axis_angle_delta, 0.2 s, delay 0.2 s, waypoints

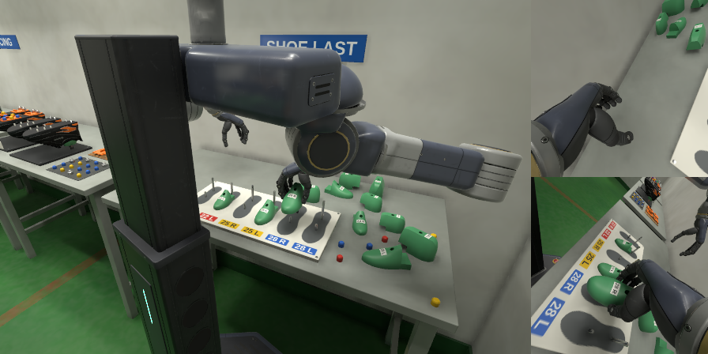R 288 -20 114, 1 0 -100, -21 98 0, 48, tips 15 16 124, 21 79 125, 4 79 125, -12 77 121, -27 76 110. L 423 378 157, 0 0 -100, -94 34 0, 64, tips 15 -8 124, 21 -87 126, 4 -86 125, -12 -87 122, -28 -89 109. Base. Camera -311 -438 545, 67 59 -45, 66 -75 0

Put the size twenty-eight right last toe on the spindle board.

right position: -0.1 1.0 -4.8; rotation: 0.00 0.00 1.00 3.0; gripper: 3.3; thumb: 0.1 3.1 -0.8; index: 0.0 -1.8 -0.4; middle: -0.1 -0.8 -0.2; ring: 0.0 -0.6 -0.1; little: 0.0 0.0 0.0
left position: 0.0 0.0 0.0; gripper: 6.3; thumb: 0.0 0.0 0.0; index: 0.0 0.0 0.0; middle: 0.0 0.0 0.0; ring: 0.0 0.0 0.0; little: 0.0 -0.1 0.0
base: 0.1 0.0 0.0
